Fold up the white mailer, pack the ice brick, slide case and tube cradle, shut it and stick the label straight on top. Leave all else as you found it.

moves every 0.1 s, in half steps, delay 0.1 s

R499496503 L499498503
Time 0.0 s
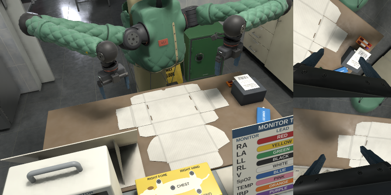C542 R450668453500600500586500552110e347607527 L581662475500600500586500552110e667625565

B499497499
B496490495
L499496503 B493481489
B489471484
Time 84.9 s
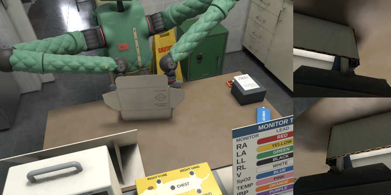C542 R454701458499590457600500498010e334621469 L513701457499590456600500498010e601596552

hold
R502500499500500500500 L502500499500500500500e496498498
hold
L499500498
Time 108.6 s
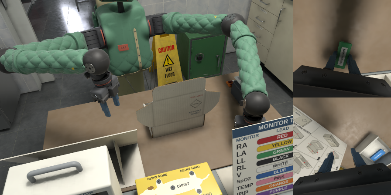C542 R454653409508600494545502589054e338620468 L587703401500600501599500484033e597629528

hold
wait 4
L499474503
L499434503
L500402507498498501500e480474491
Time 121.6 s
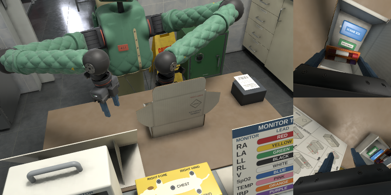C542 R454653409508600494545501589054e338620468 L503678436500600501530501405099e588614527

L480516487
hold
hold
L502494503500500500500
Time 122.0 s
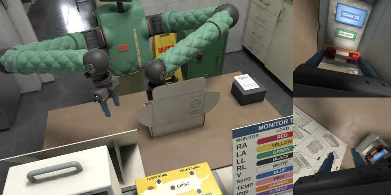C542 R454653409508600494545502589054e338620468 L499681432500600500523500403099e586615524

L501516502
L502554503501500502500e498536482
L503576505e503544482
L503570505e503546482
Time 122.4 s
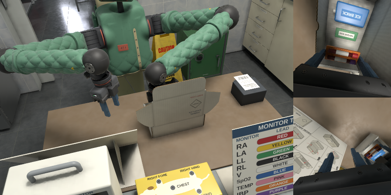C542 R454653409508600494545502589054e338620468 L498686432500600500523500403099e586618523

L503556505e498538482
L500544504
L500528504
hold
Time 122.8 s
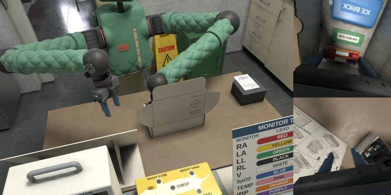C542 R454653409508600494545502589054e338620468 L499699433500600500523500403099e587624522

hold
L501496502
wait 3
L504498502
hold
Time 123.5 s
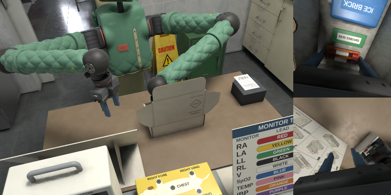C542 R454653409508600494545502589054e338620468 L499701433500600500523500403099e587625522

hold
hold
L500496504500500500510
L500496504500500500508
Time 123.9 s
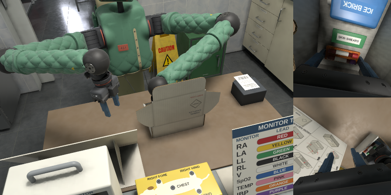C542 R454653409508600494545502589054e338620468 L499702433500600500523500403099e588625522

hold
L501498502
L501490502
L501448502
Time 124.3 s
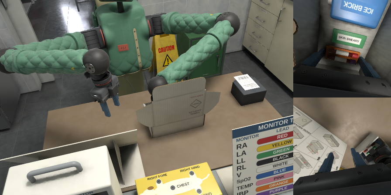C542 R454653409508600494545502589054e338620468 L499701433500600501523501403107e588625522

L501402502e489466505
L507378503500498500500e489452512
L517380508500496500500e497458518
L558408520500488500500e524474534
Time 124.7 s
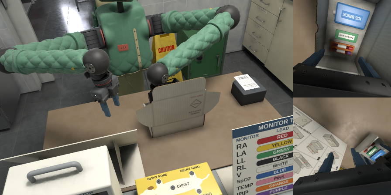C542 R454653409508600494545502589054e338620468 L501680433500600500525500403107e587615526

L598434530500478500500e551484553
L625454539500472500500e566492567
L626462541500474500500e566500567
L623464540500474500500e560504564
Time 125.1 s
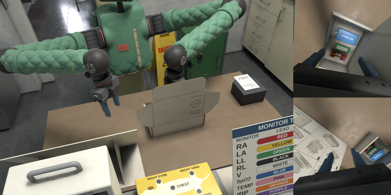C542 R454653409508600494545502589054e338620468 L520670439500600500539500408107e597611537

L626464541502472499500e558506568
L623464540502474499500e551506565
L623464536500472500500e547508562
L622462519498468501500e538508552
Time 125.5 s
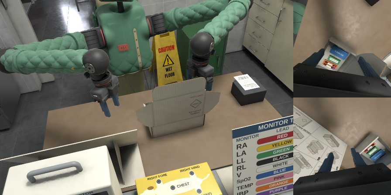C542 R454653409508600494545502589054e338620468 L549662448499600500558500419107e613611558

L619460497498466504500e524508534
L601458454493462507500e503506501
L578460422489460509500e484508468
L541474438492474505500e481508460
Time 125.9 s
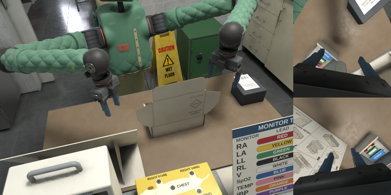C542 R454653409508600494545502589054e338620468 L571654440495600495578501437107e616611562

L513490475e487506473
hold
L498494504
R507496503 L494496499500500500460
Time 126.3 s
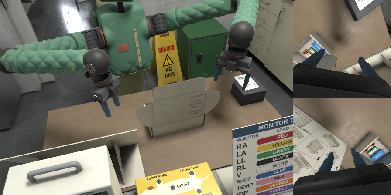C542 R454653409508600494545502589054e338620468 L573653437494600493580500441107e615611561

R542502502e546496480 L473504484500500500460
R577508501503500501500e576490470 L450512470500500500460
R598512504e594490466 L440514465499500498460
R594512506502500499500e589498469 L441512471499500498476
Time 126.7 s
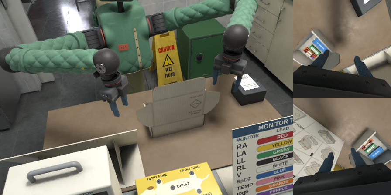C542 R464654409507600496545500589054e345618465 L566654433494600493580501441068e612610557

R592510514e586502471 L435510480
R580510518e576504475 L439508487
R549508514 L461504494
R518502505500500500500
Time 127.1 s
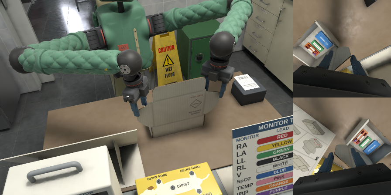C542 R482657411508600496545500589054e360616461 L554657428495600493580500441055e607609550

hold
hold
hold
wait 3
R497496502
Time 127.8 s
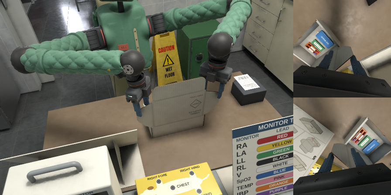C542 R483657411508600496545500589054e362616460 L553657428495600493580500441055e606609549

hold
hold
hold
R492498529500500500497 L495496529500500500460
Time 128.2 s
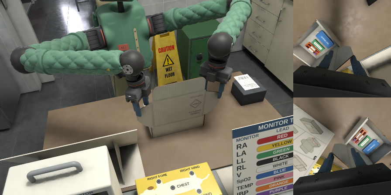C542 R483657411508600496545500589054e362617460 L553657428495600493580500441055e606609549

R485498550 L493496552500500500460
R486494542 L495496544498500501460
R494494520500504500497 L495496522498496501466
R502502518493524497500e504494502 L488502515493476500500e499496503
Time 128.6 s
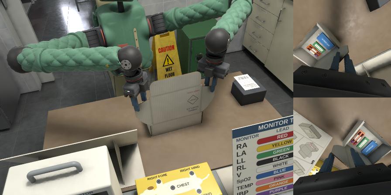C542 R481657418508600496546500589049e357617461 L552657436495600492581499441015e610610554

R507506529485544495497e498484508 L480504520487456499500e502484518
R509504540480554491500e497480509 L473506529480444499500e507484526
R515504542478556488497e500480507 L471510533477442501500e507486526
R517508541479558485500e503482508 L470514531473442503500e506486525
